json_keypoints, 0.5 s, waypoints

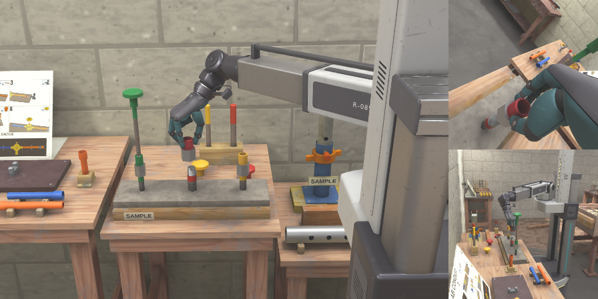R 496 560 965, 0 0 -100, -33 94 0, 22, tips 15 26 122, 25 63 123, 6 63 123, -8 29 64, -17 31 57. Base. Camera -830 449 1566, 90 1 -43, 0 -100 -2
{"arm": {"points": [496.5, 560.8, 1084.6, 503.1, 540.7, 964.6, 489.2, 580.3, 964.5], "thumb": [15.2, 25.8, 121.9], "index": [24.6, 62.8, 122.9], "middle": [6.1, 62.9, 122.8], "ring": [-7.8, 28.7, 64.2], "little": [-16.9, 30.6, 56.6]}, "base": [0.0, 0.0, 0.000]}

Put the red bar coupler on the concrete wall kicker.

{"arm": {"points": [495.7, 556.4, 1073.5, 499.4, 541.7, 953.7, 490.3, 567.6, 953.4], "thumb": [17.6, 45.6, 115.8], "index": [22.7, 53.1, 120.5], "middle": [6.0, 53.1, 118.6], "ring": [-8.7, 29.2, 62.5], "little": [-16.1, 30.5, 57.6]}, "base": [0.0, -0.1, 0.000]}
